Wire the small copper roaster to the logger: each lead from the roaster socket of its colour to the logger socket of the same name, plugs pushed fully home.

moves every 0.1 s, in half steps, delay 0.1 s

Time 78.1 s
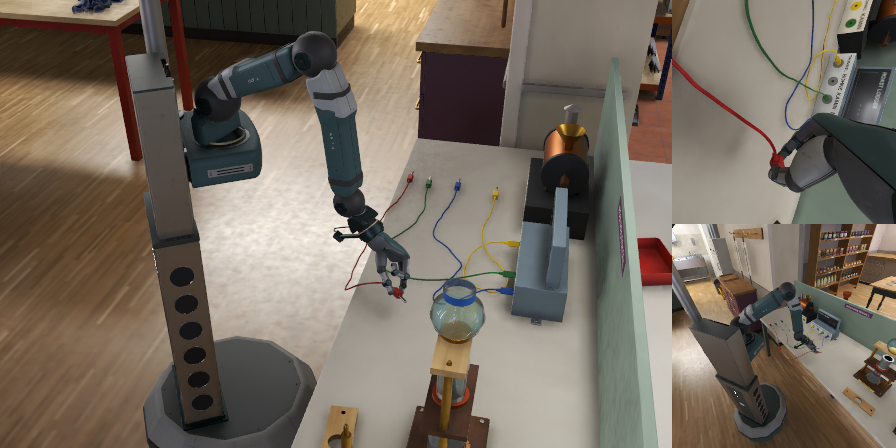C532 R534770610508566426587531537003t515534624i516560625m507545563e488638648

R570502568492466512500t501509498i502490497
R572502570492466512500t501511497i502488496
R572504570492466512500t501513496i502486495
R572506570490464512500t501515495i502485494
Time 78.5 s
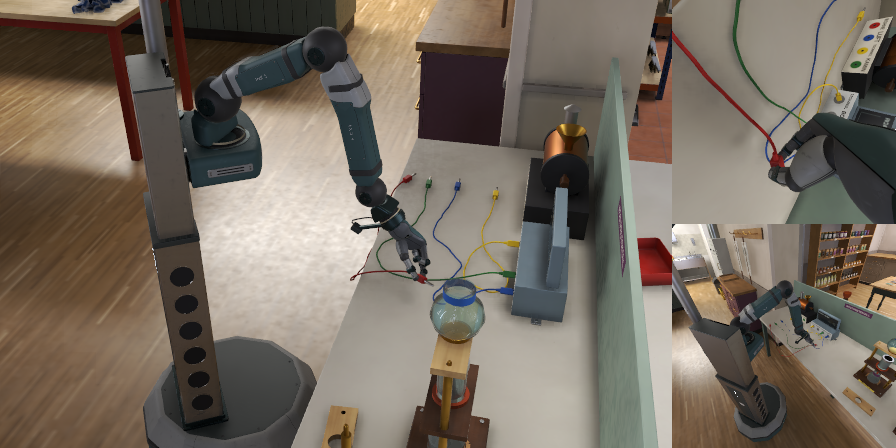C532 R549770624520563425572542555003t515534624i516560625m507545563e494639657

R572508572490464512500t502517494i503483494
R574510572490466512500t502519493i503482493
R576512572490466512500
R576512574490466510500
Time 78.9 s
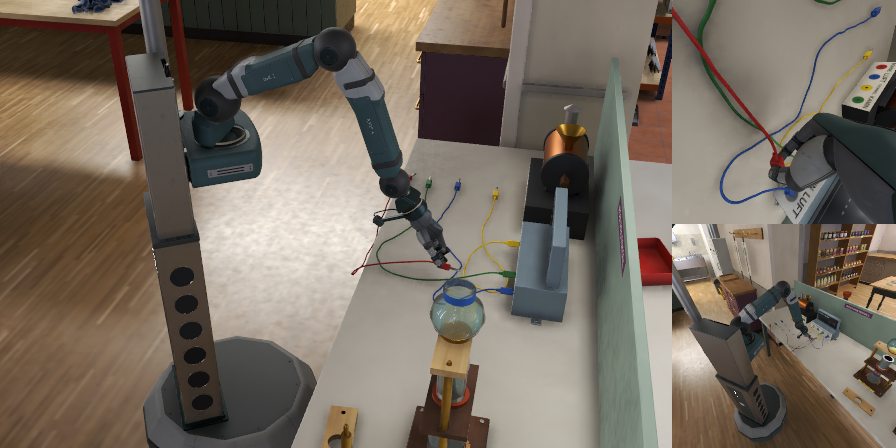C532 R564772638534561428552552568003t515535624i516560625m507545563e499643666

R576512574490466510500
R582514566490468510500
R586516553490470510500
R580518528492478508500
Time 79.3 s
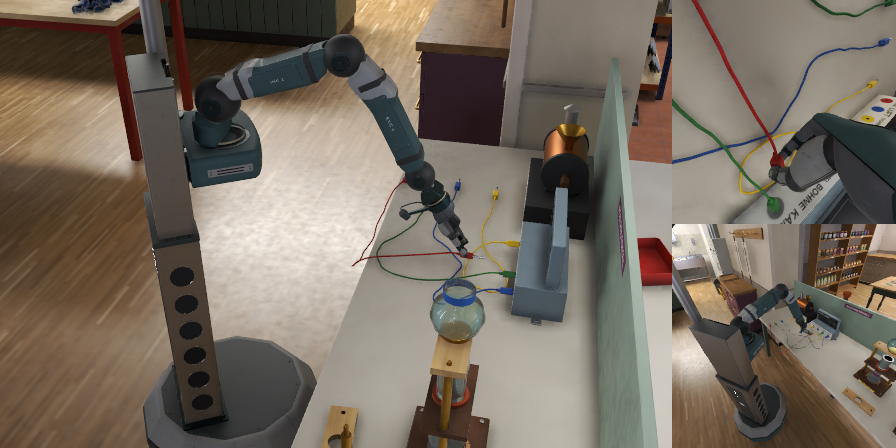C532 R581774652546558433530561574002t515535624i516560625m507545563e504650674

R570516504494488504500
R552510492
R534502492500500500500
Rt502515495i503484494
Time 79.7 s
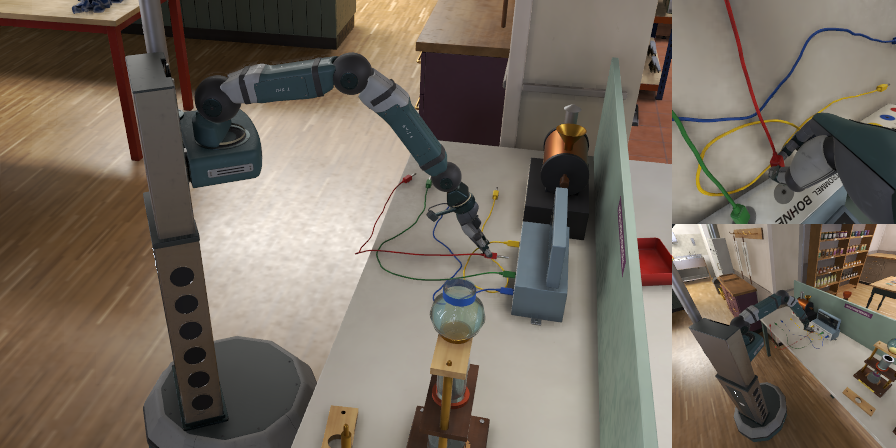C532 R596778654550558436520565574002t515535624i516560625m507545563e508662676

R504498500t501509497i502490497
Rt501507498i501492498
hold
R500500500t501508498
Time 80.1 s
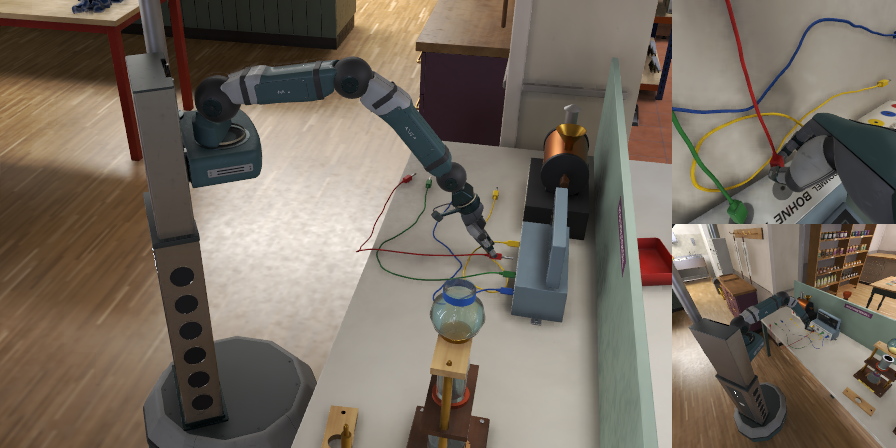C532 R598777654550558436520565574003t515534624i516560625m507545563e508663675

hold
hold
R510500496
R518502494
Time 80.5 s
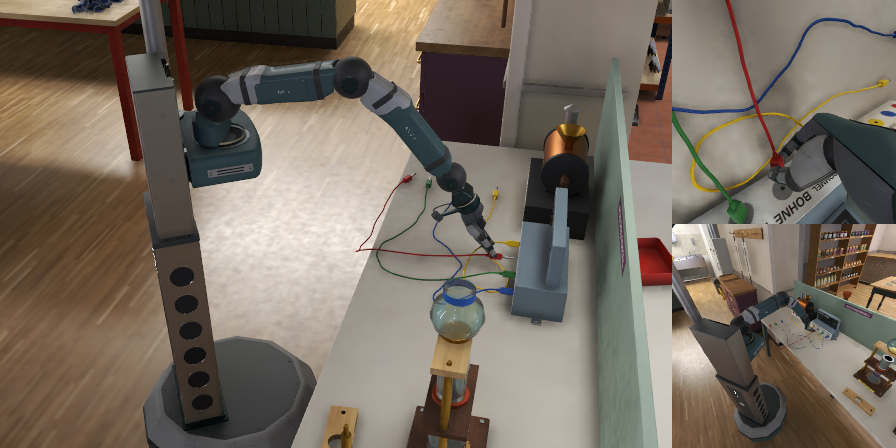C532 R598778654550558436520565574003t515534624i515560626m507545563e508663675

R522502494
R520500494
R512498496
hold
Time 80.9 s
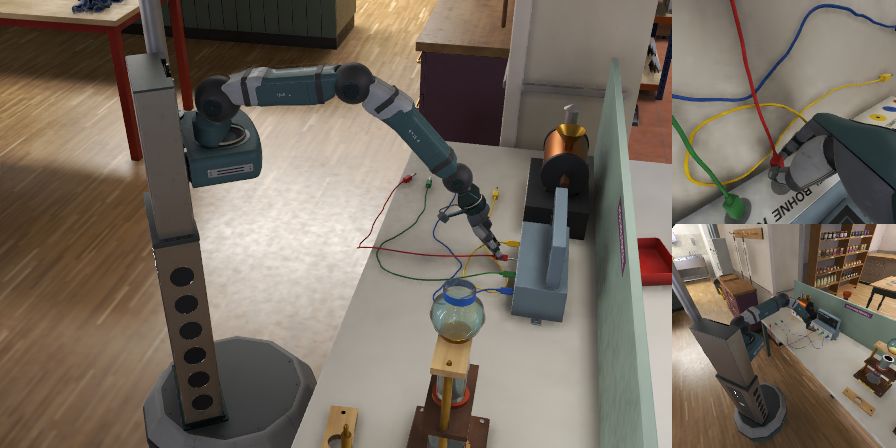C532 R602778653550558435520565573003t515534624i515560626m507545563e509667675

hold
hold
R508498498t501513496i502486495m500500501
R516498494t502520493i504480492
R520498492
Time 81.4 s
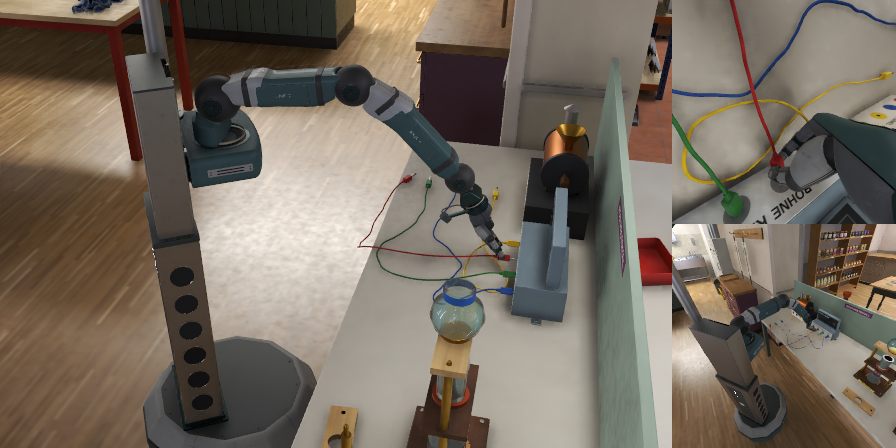C532 R603778652550558435520565573003t516534624i516560625m507545563e509668675

R524496492500500498500t502524490i504476489
R524498492t502528487i503472486
R526496492t503532485i504468483m500500499
R530496490t502535482i504464479
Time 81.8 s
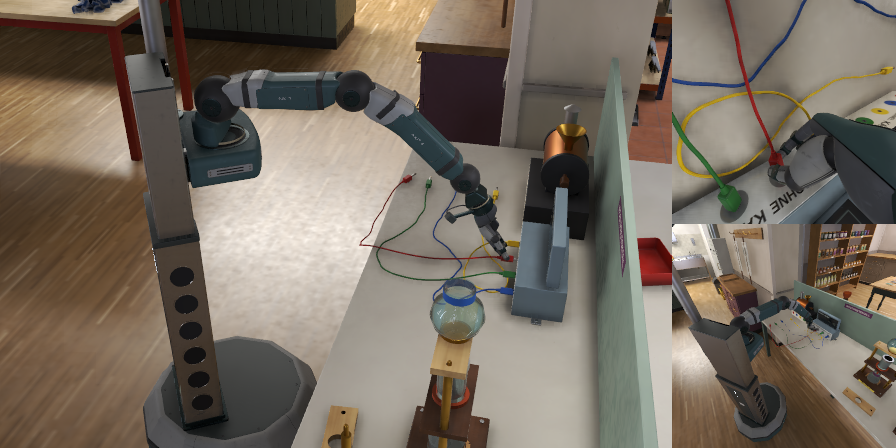C532 R606777651550558435520565573002t518536624i518560625m507545563e509672675

R532498490500500498500t504539478i506461476
Rt504541476i507460475
R516496494
Rt504540477
